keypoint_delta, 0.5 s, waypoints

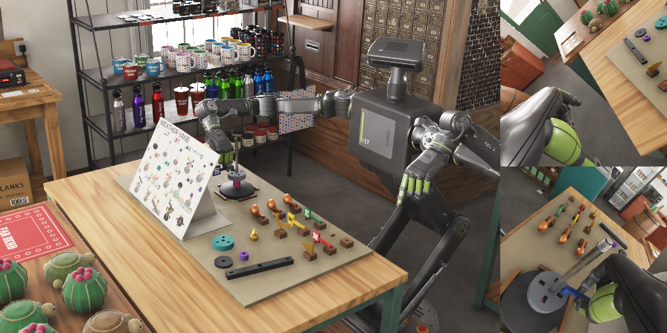R -87 885 1877, 4 100 -4, 49 -5 -87, 0, tips 15 37 124, 17 55 125, 7 45 63, -10 43 56, -22 42 51. L 446 735 1374, 0 100 0, 83 0 56, 72, tips 15 12 123, 15 -106 124, 6 -43 74, -10 -40 66, -22 -39 60. Base. Camera 1008, 0 42 91, 100 0 0

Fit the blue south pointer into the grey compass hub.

R501507508492501501491500490t501510497i501489496m500500500r500500500l501499500 L500500501497499497504499502t500500500i500500500m500500501r500500500l500500500 B500500500
